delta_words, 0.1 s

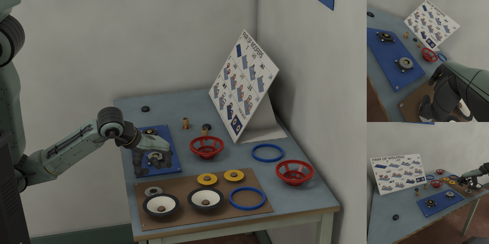R -133 949 1437, 3 100 3, 84 -4 55, 18, tips 22 30 129, 23 82 130, 8 52 89, -13 48 80. Base. Camera 999, -2 48 88, 100 5 0

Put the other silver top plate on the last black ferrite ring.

R down 5 near 33 tipnear 1 ccw 9 open 1t500500501i500500500m500500500r500500500 B500500500
